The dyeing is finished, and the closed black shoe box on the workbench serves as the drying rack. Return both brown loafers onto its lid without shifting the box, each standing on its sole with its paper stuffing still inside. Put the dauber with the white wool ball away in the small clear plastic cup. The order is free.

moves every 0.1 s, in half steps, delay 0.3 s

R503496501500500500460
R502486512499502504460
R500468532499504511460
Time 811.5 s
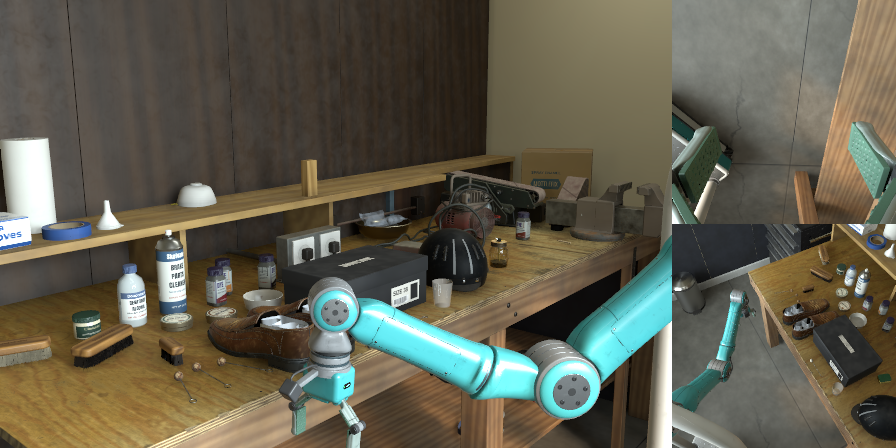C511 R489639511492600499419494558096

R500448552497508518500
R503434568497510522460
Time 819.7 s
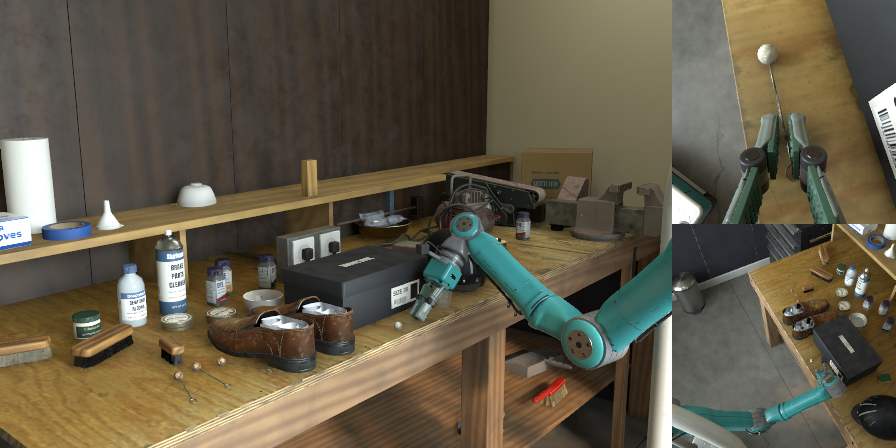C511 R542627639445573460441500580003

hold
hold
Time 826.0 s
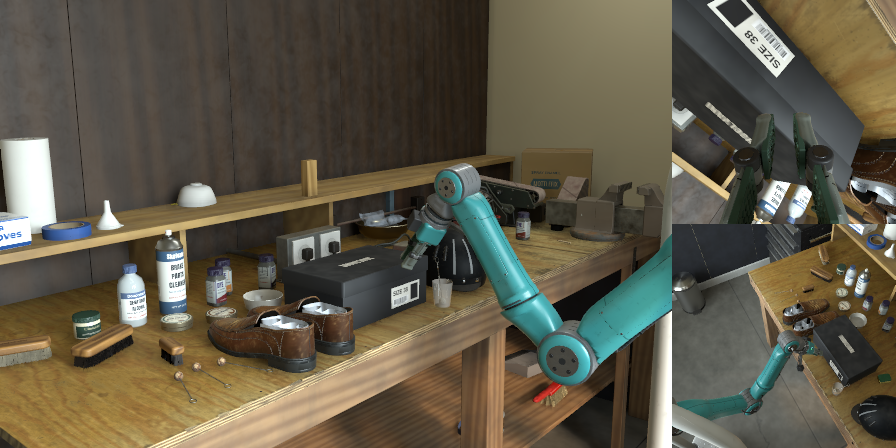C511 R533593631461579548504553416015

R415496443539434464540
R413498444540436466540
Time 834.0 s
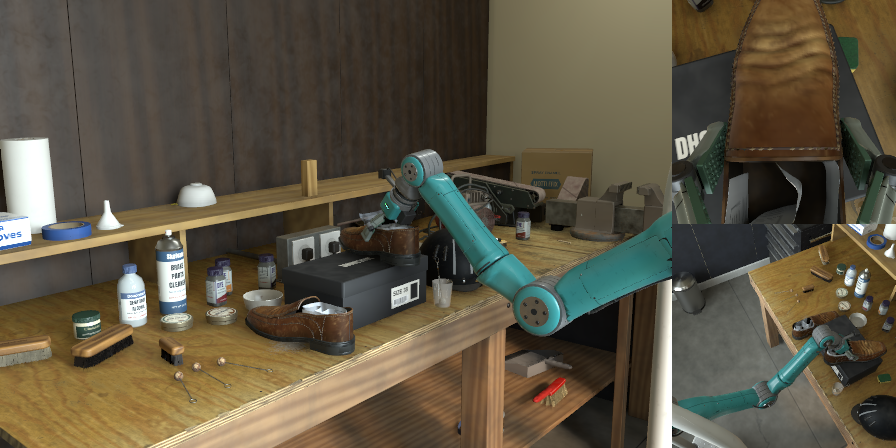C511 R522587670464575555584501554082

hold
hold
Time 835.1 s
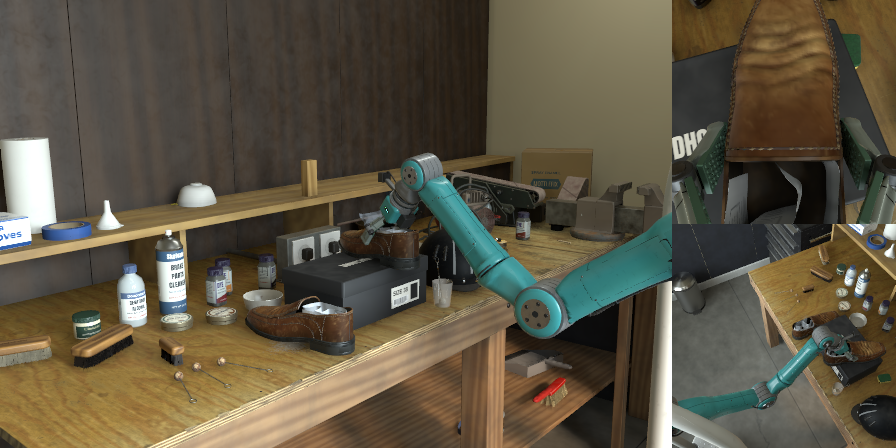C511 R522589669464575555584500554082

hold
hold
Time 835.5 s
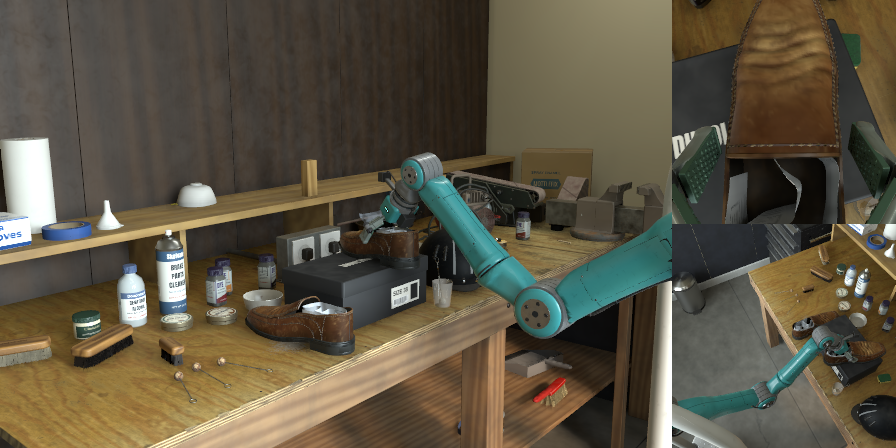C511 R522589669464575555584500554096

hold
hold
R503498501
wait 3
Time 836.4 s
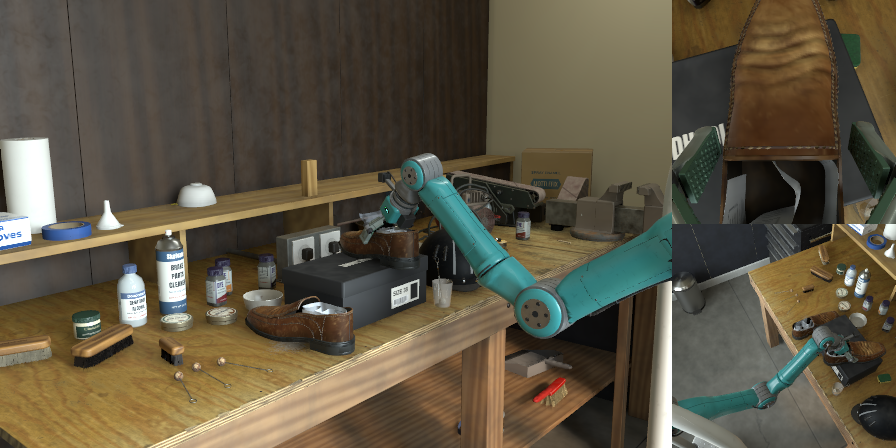C511 R522589670464575555584500554096

R500416456511498507500
R475444435508494506500
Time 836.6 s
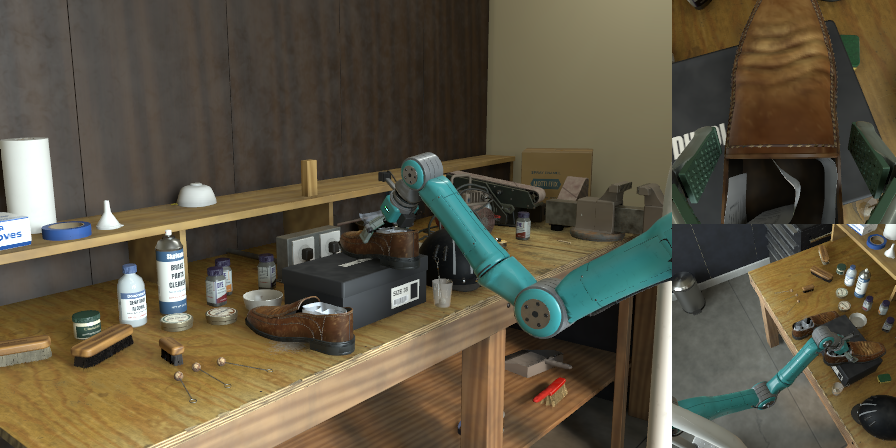C511 R522586669463574556584500554096

R448478416503490503500
R437498409500490500500
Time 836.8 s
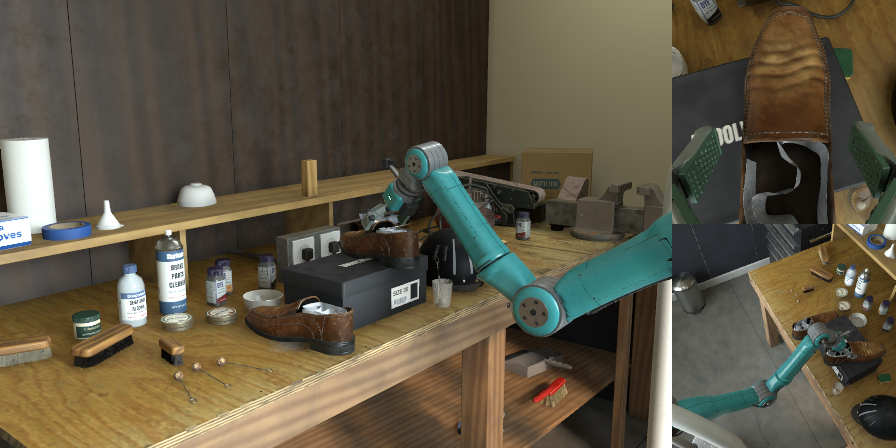C511 R523577666461571559584500554096

R438508411500488500500
R440520412500488500500
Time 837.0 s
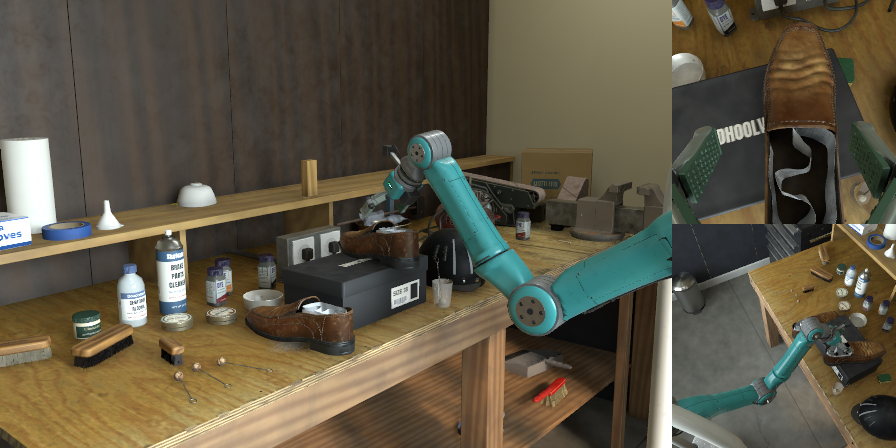C511 R521571659458568560583500556096

R441532414500490500500
R441542416501490502500
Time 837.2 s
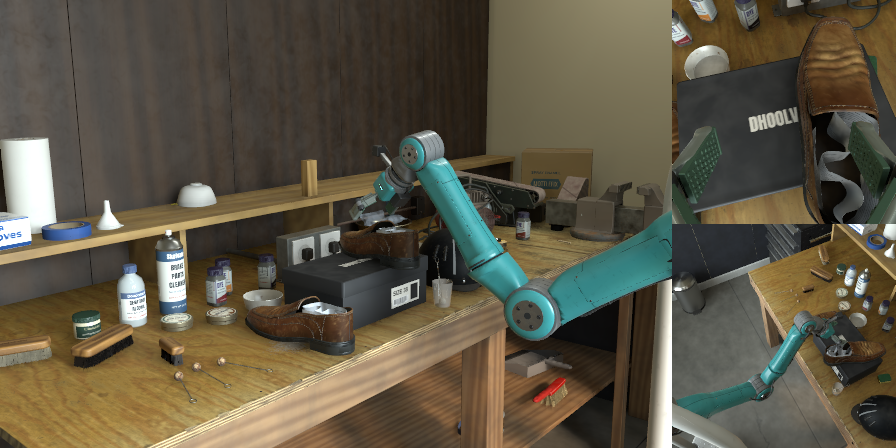C511 R513571649456568559580500559096

R446548417501488502500
R449552420500488500500
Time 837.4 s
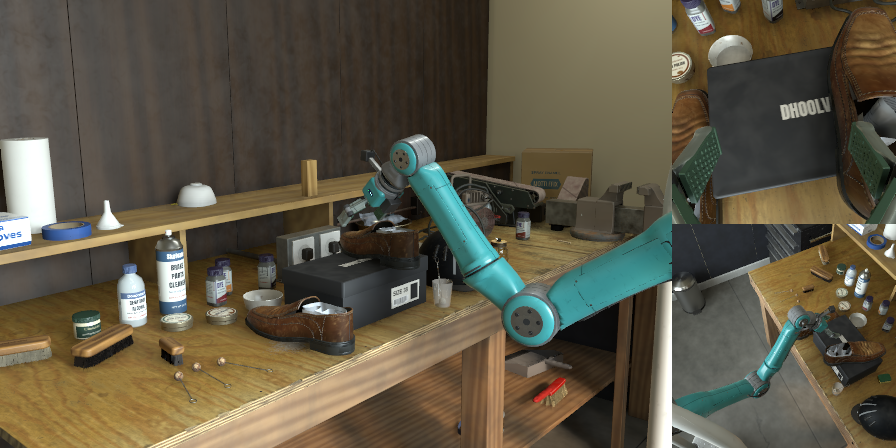C511 R508572642454568557578500562096

R452558423500490500500
R459560425501490502500
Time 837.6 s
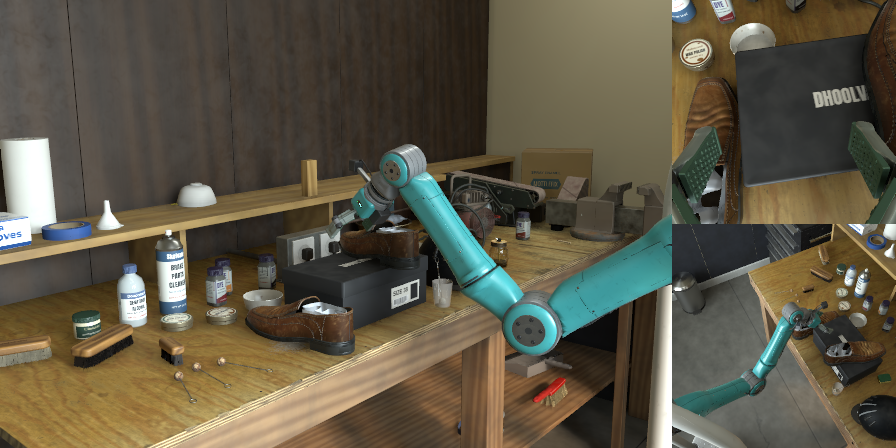C511 R500578630451568555575500566096

R465556431501490502500
R475542447
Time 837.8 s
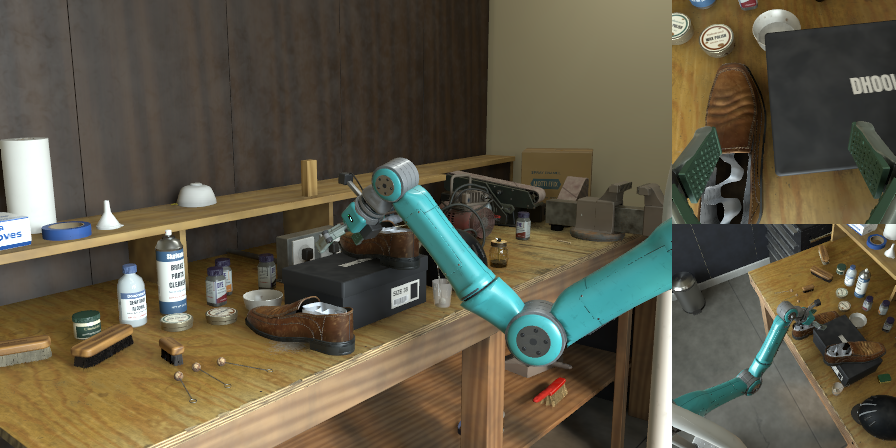C511 R494584621449567553572500569096

R484526463500496500500
R494514481500496500500
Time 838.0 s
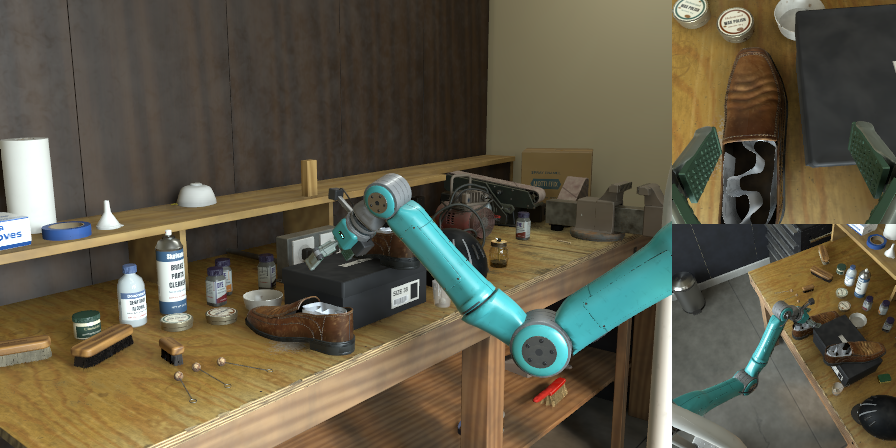C511 R489591613447567552570500572096

hold
hold
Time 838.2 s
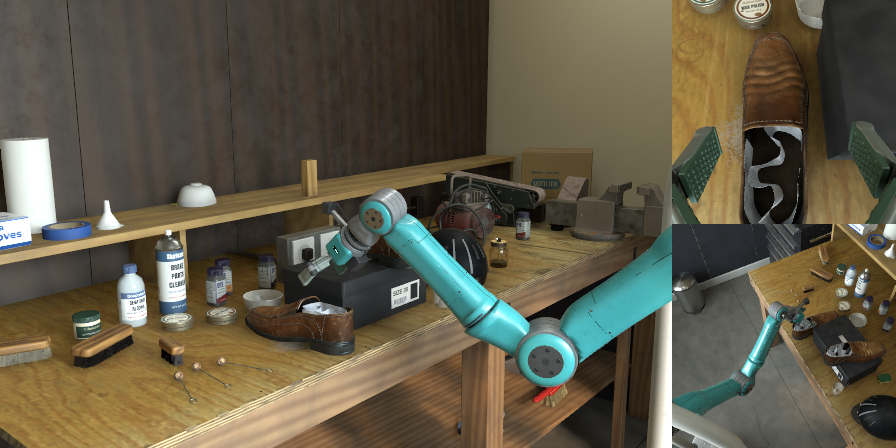C511 R486596607446567551568500573096

hold
hold
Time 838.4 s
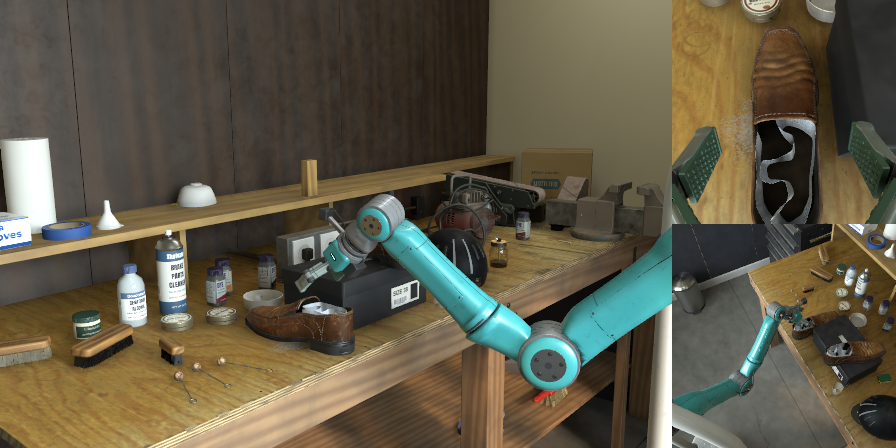C511 R485598605445567550567500574096

hold
R501496502
hold
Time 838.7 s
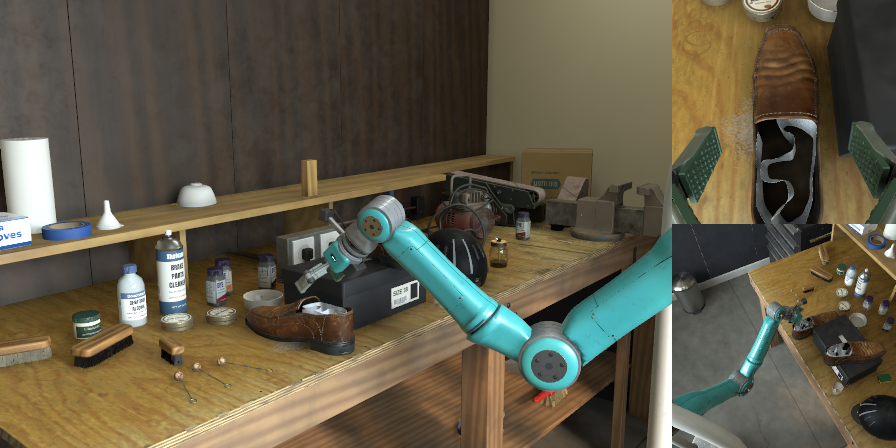C511 R484598604445567550567500574096

hold
hold
R490516509496502495497
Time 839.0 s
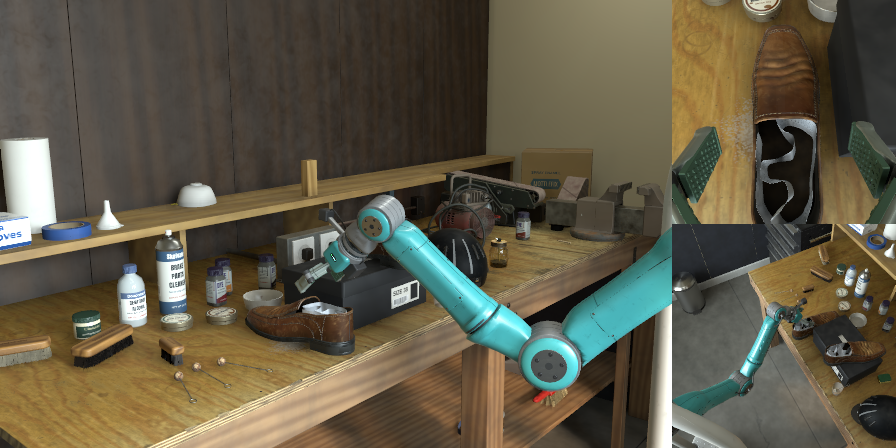C511 R484598604445567550567500574096

R479538519491502490500
R478552522491502490500
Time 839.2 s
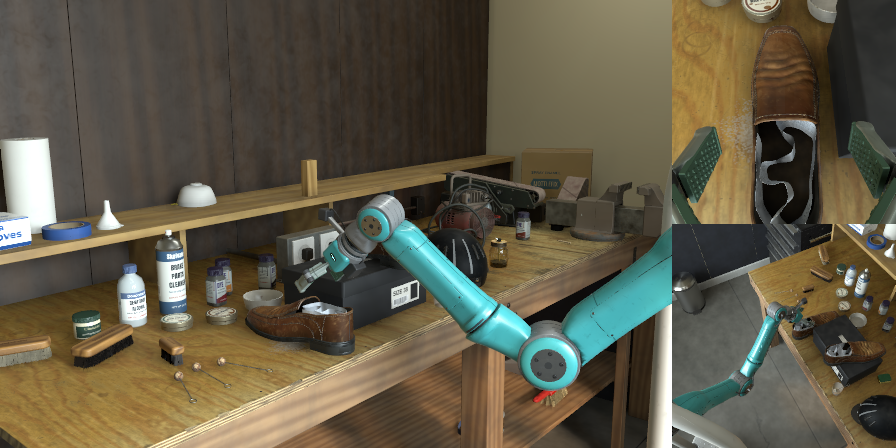C511 R484598605445567550567500574096

R480554521491502492500
R486550515494500494500
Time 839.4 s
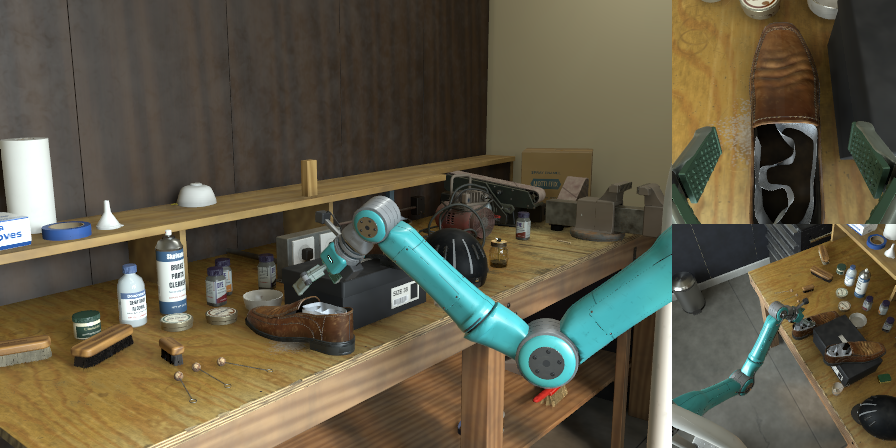C511 R482601606447570549568500574096

R493544511
R496538508
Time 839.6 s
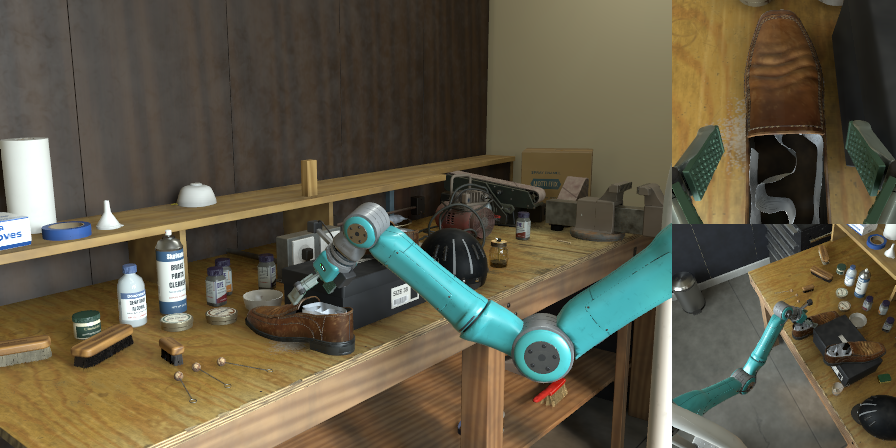C511 R480608609450573546568500573093

R497530505
R499514503
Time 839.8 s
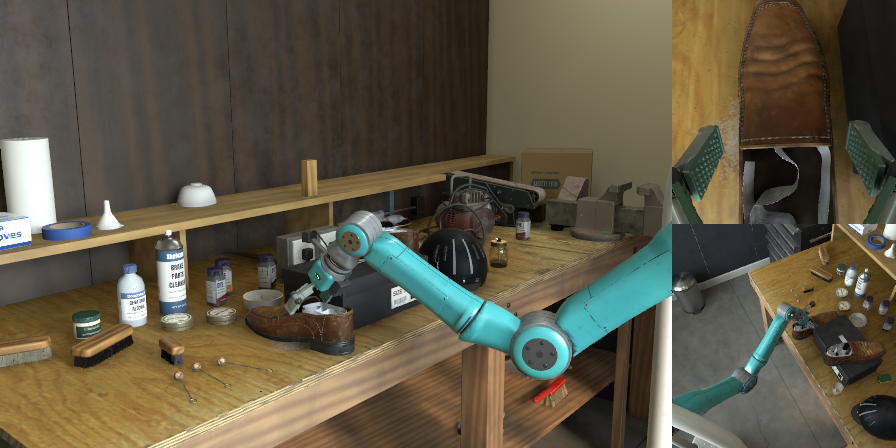C511 R478613610452575545568500573093

R500502500
hold
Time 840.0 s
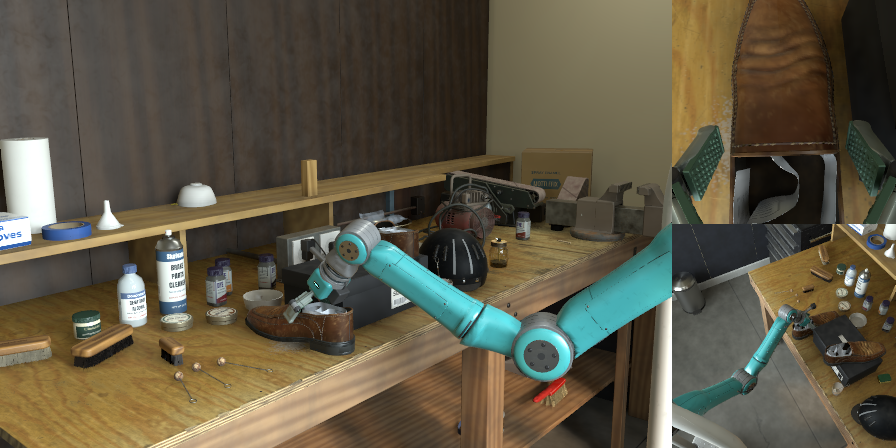C511 R477617611452575545568500573093

R504496499500500500460
R504496499500500500460
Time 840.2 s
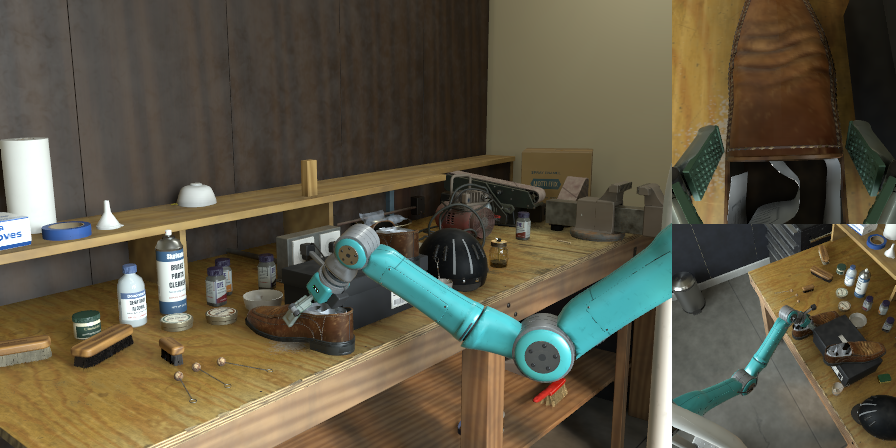C511 R477619612452575545568500573093

R502496499500500500460
hold
R502496499500500500460
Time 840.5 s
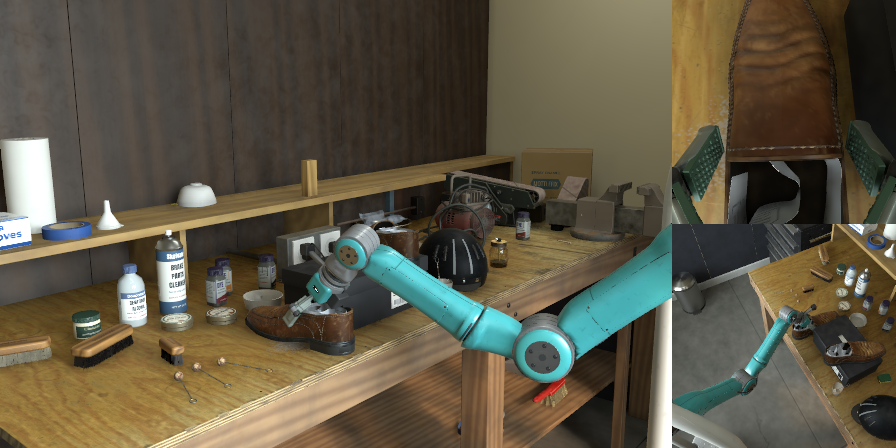C511 R477619611452575545568500573093

R502498499500500500460
R502498499500500500490
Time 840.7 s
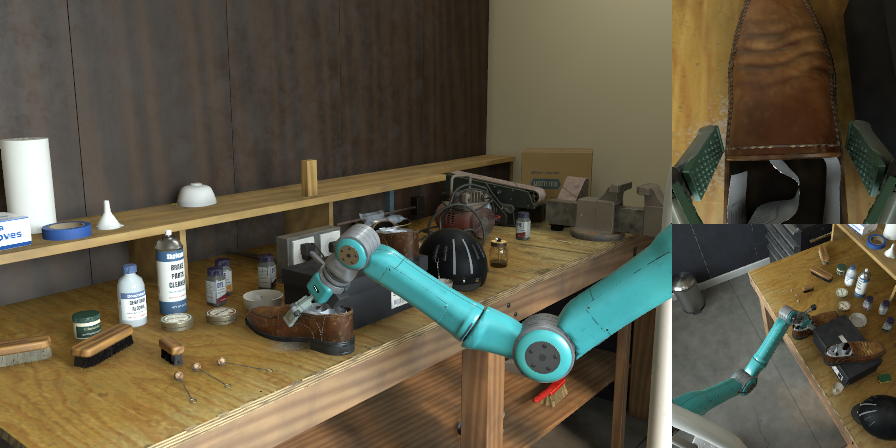C511 R477619611452575545568500573091

R502498499500500500490
R502498499500500500490
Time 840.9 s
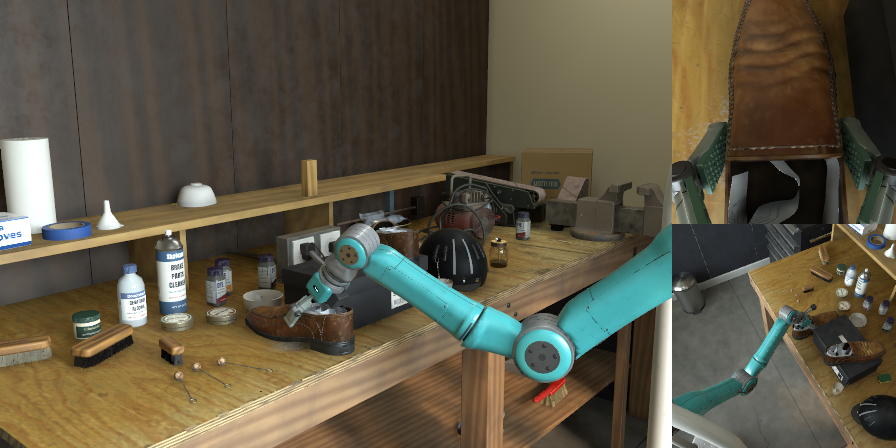C511 R477619611452575545568500573082

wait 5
R502472499
R502448499
R501438497
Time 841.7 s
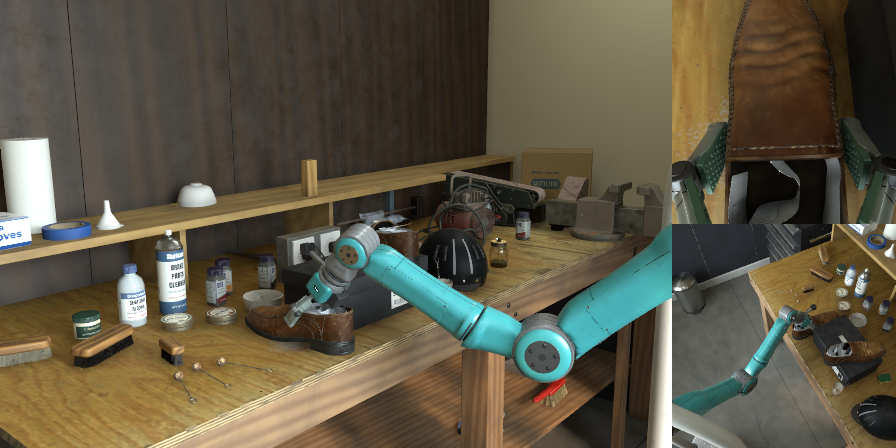C511 R477619611452575545568500573082

R501448497
R502466499
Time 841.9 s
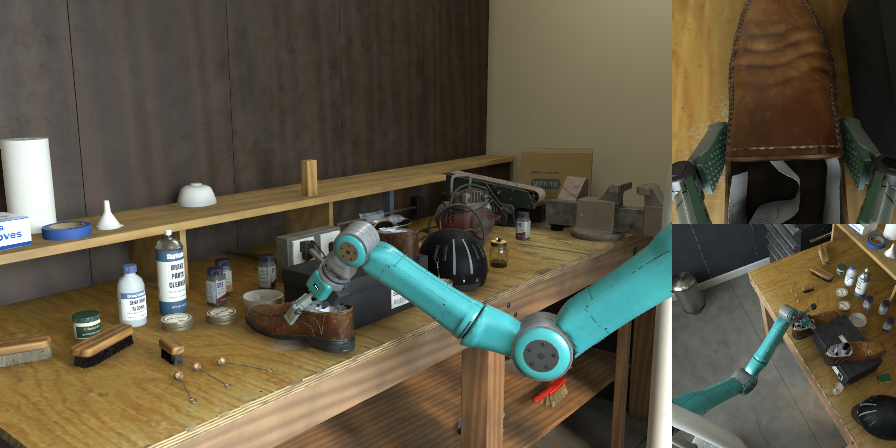C511 R477618611452576545568500573082

hold
hold
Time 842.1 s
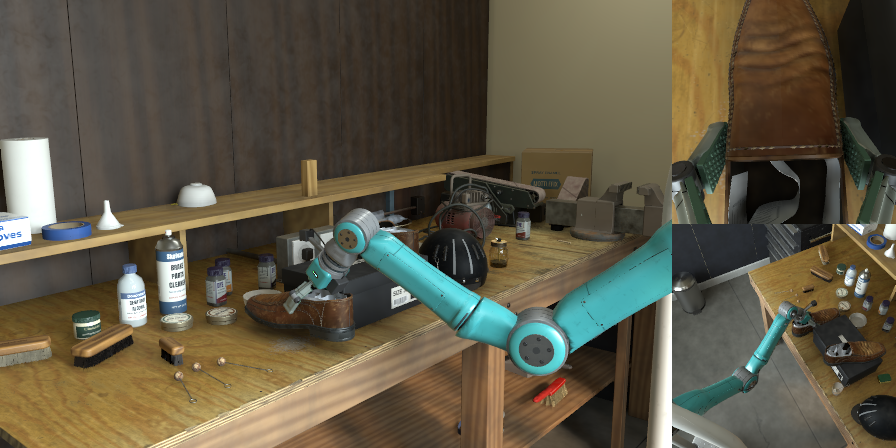C511 R477610611452576545568500573082

hold
hold
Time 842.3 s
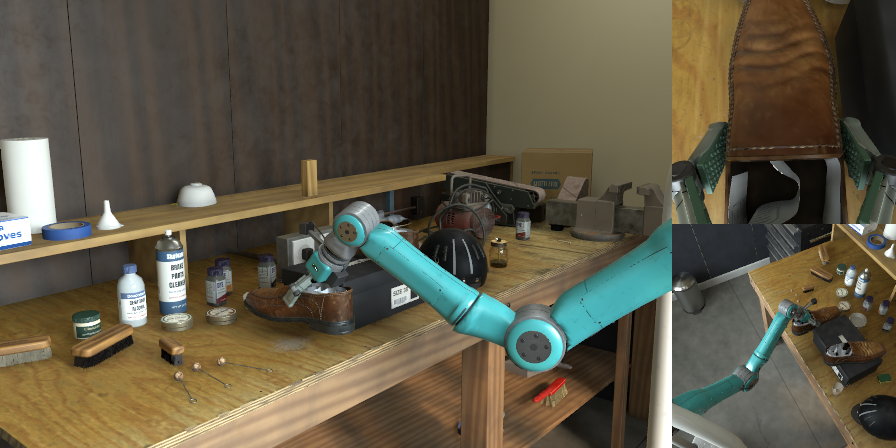C511 R477608611452576545568500573082

hold
R503494497
hold
R501496497
hold
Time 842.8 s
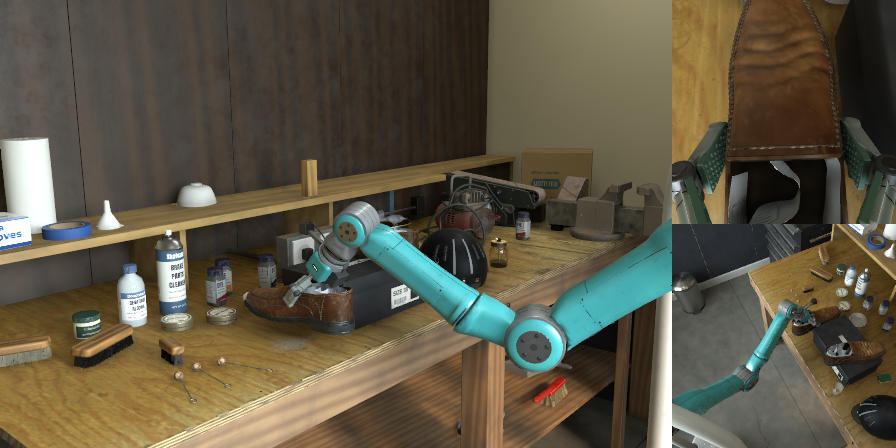C511 R477608611452575545568500573082

hold
hold
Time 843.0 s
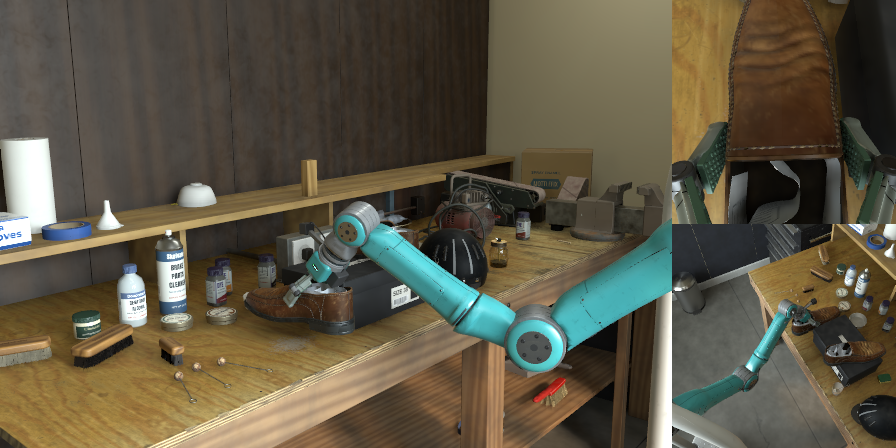C511 R477608611452575545568500573082

R502468499501502502500
R499438498501502504500
R497412497502500506500
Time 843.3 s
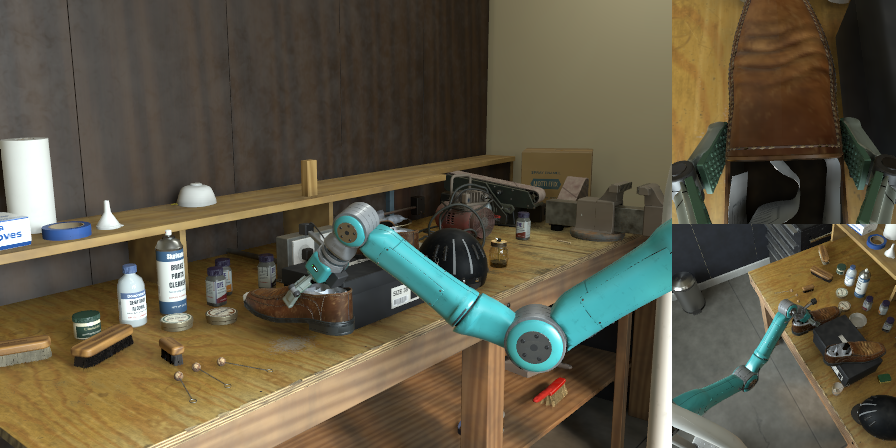C511 R477608611452576545568500573082

R499402498
R506398506502502506500
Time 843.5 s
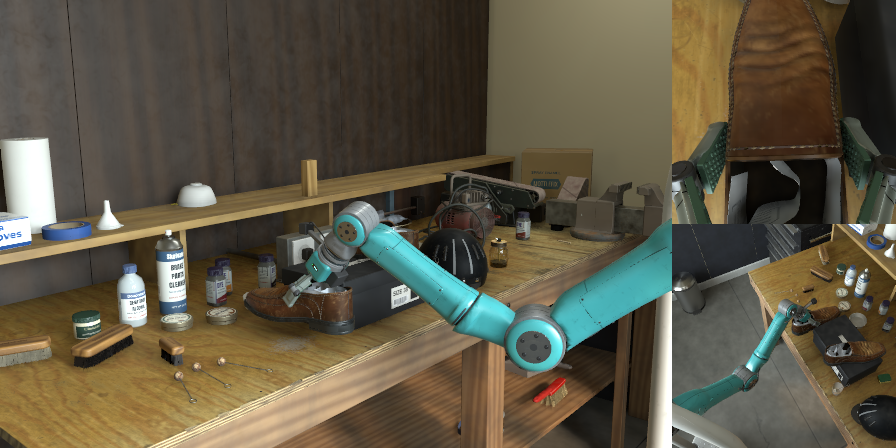C511 R477606611452575545568500573082

R517406520502504506500
R532432547501508504500
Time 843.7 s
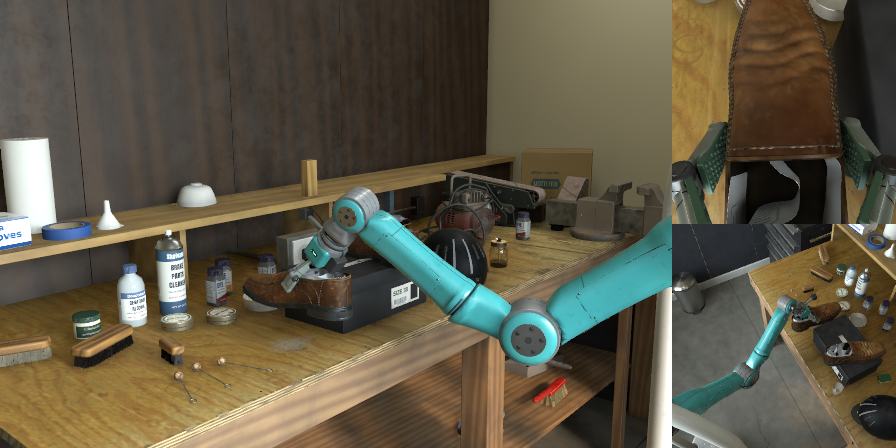C511 R476597611451574545568501573082

R545458569503514501500
R552480582502516499500
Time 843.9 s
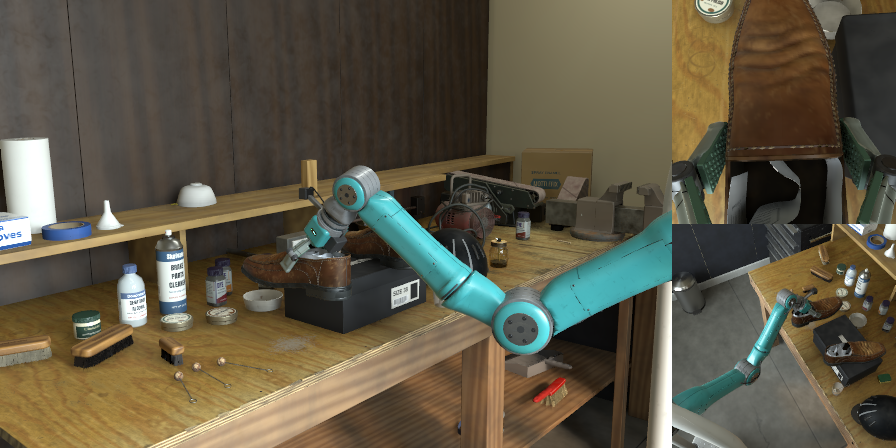C511 R477586611450573546569502572082

R552488584500516500500
R555498585500516500500
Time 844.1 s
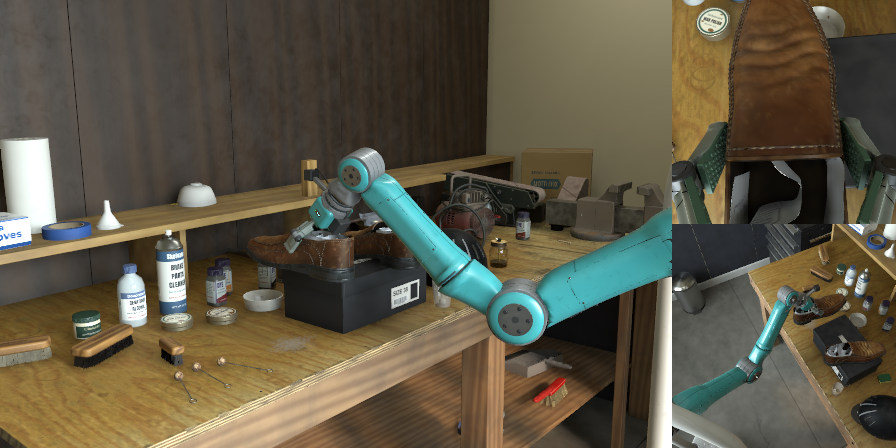C511 R480579616450573548571502571082

R554504582500516500500
R548518571499514498500
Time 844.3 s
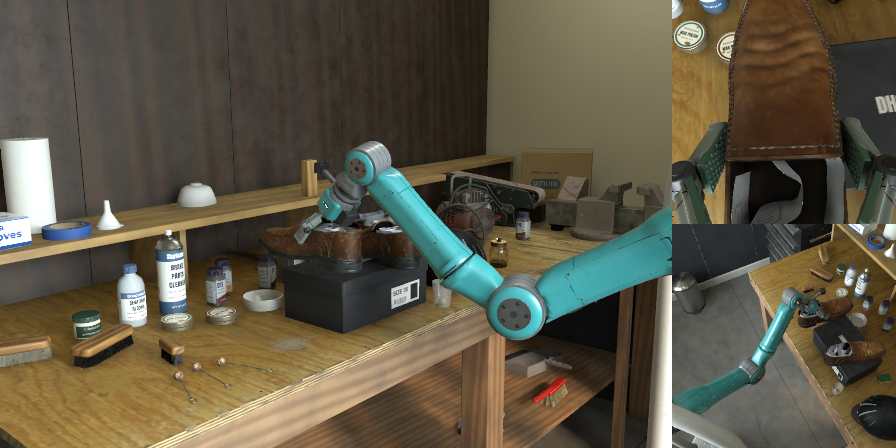C511 R485577625454572551575502566082

R539530555499512496500
R522538531499506496500
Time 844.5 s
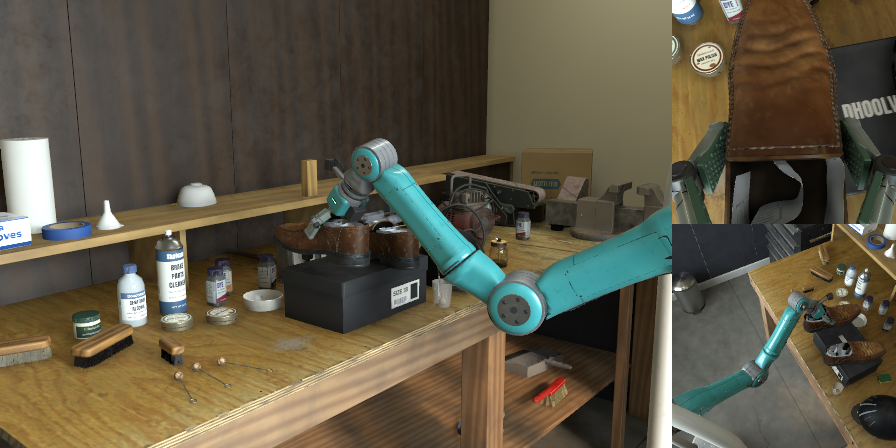C511 R491577635457573553579502561082

R509536508499502496500
R503528497
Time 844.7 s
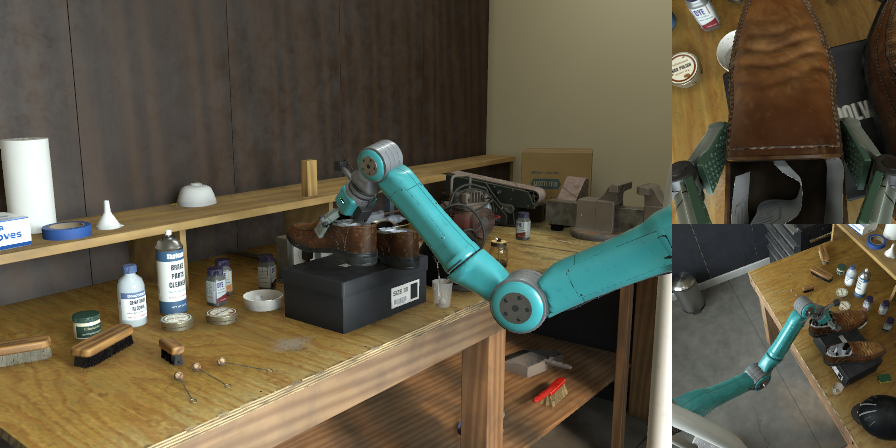C511 R496579643460573555582502557082

R503516497
hold
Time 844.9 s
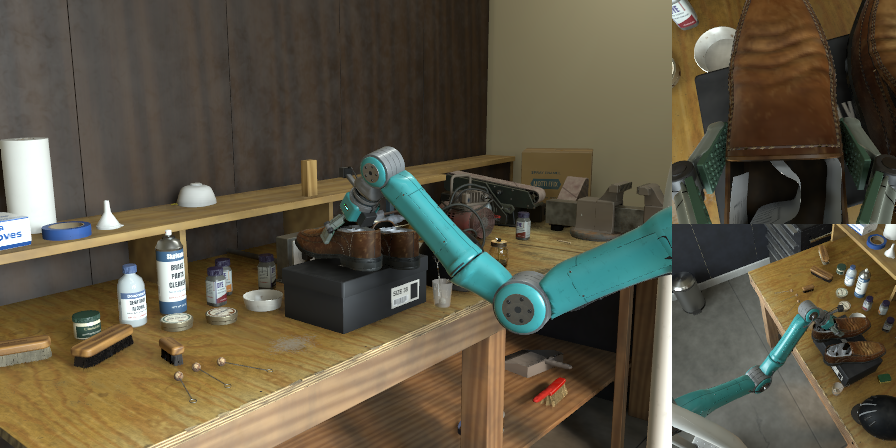C511 R498584647463575555584501555082

hold
hold
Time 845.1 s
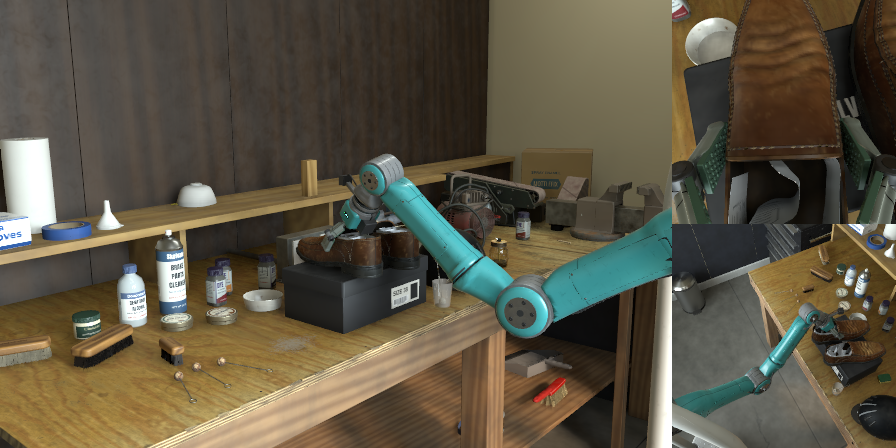C511 R498588647464575555584500554082

R501498497498500501514
hold
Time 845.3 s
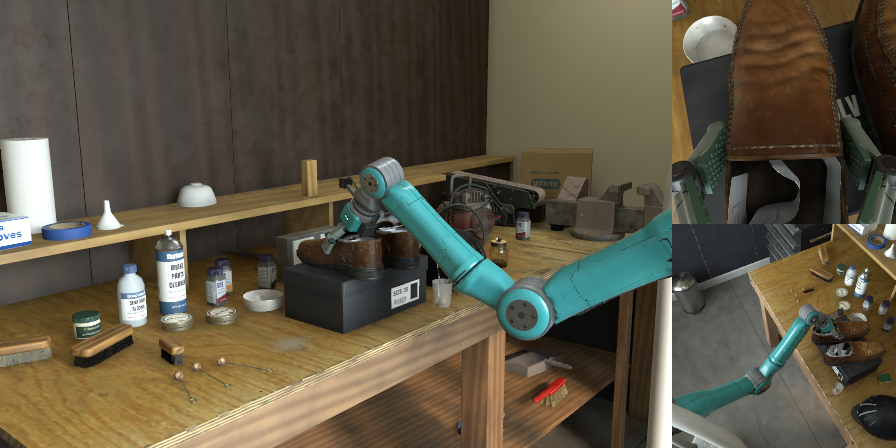C511 R499589648464575555584500554082

R501498497500500500500
hold
hold
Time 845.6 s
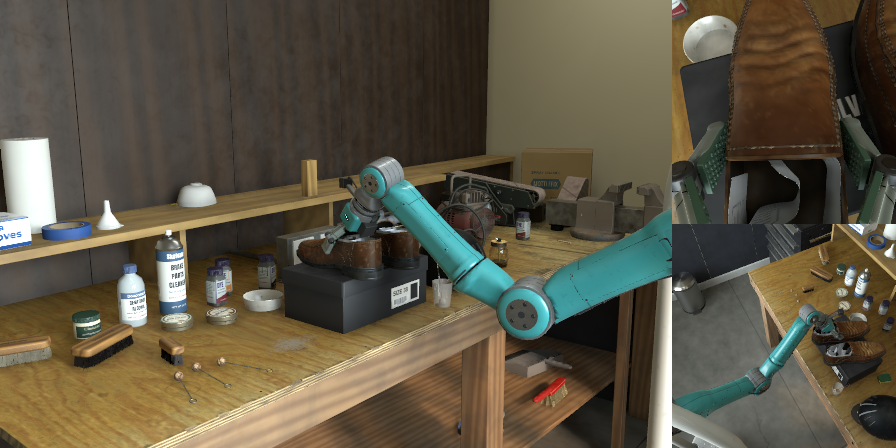C511 R499589648464575555584500554082

hold
hold
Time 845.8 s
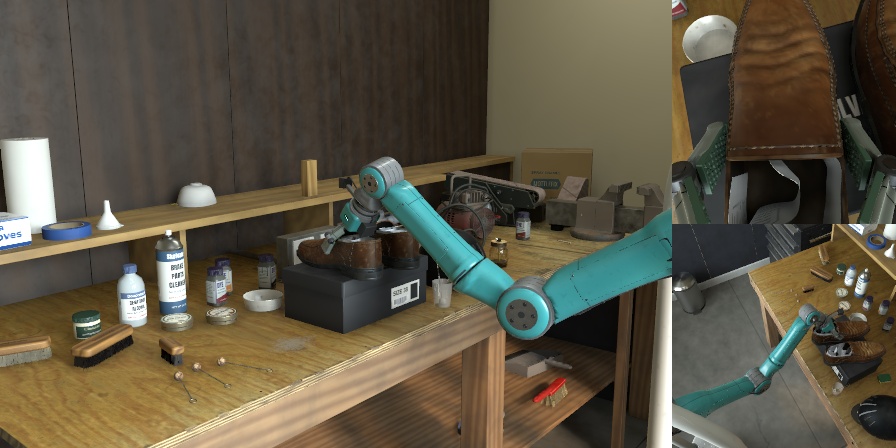C511 R498589647464575555584500554087

hold
R506472494503500503500
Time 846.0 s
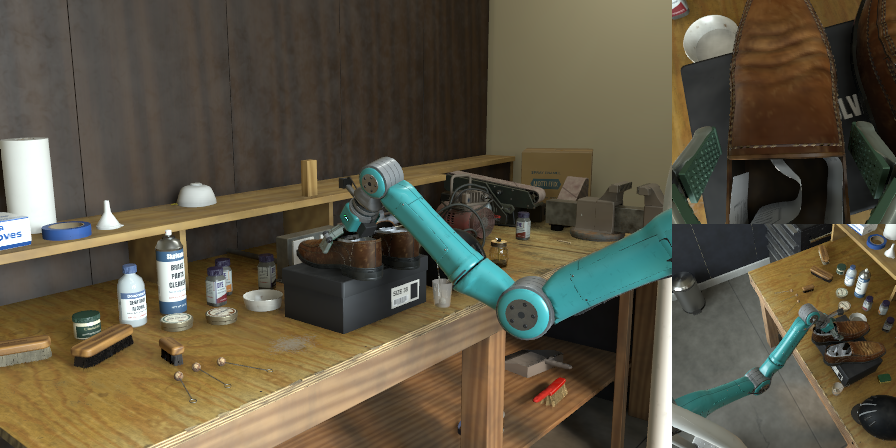C511 R498589647464575555584500554096

R511444488508500506500
R515422481511500507500
R522414476511500509500
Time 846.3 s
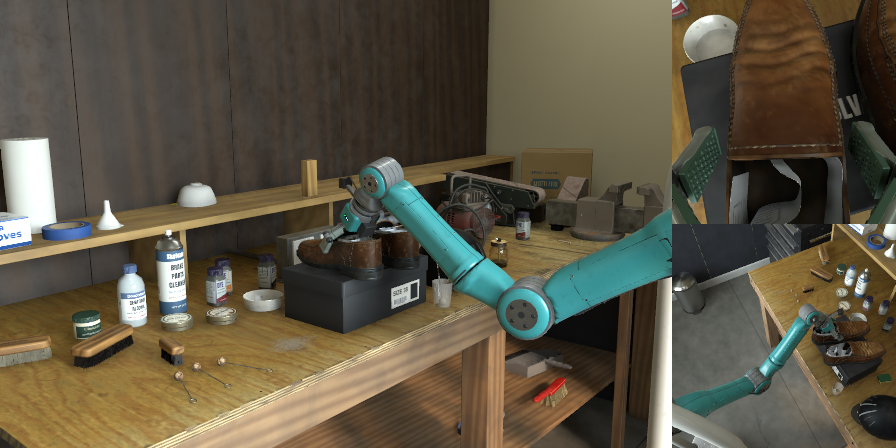C511 R499588647464575555584500554096

R544424467510500511500
R564444456508500512500
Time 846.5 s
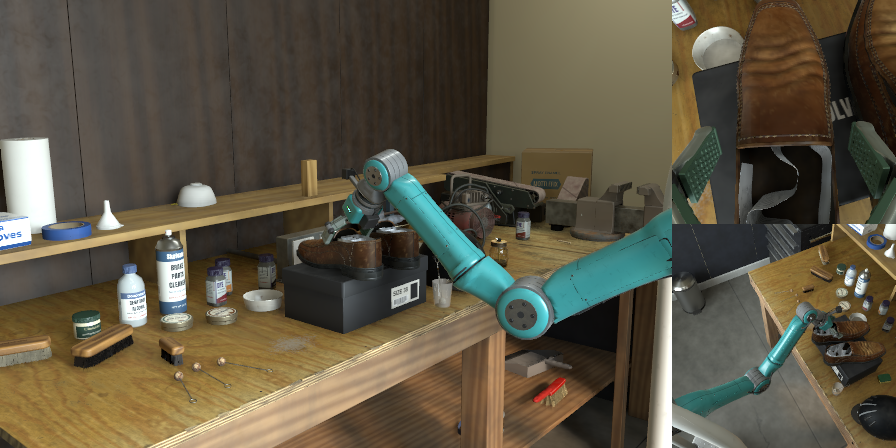C511 R500581646462572558584500555096

R573460453507500515500
R577468452507500515500
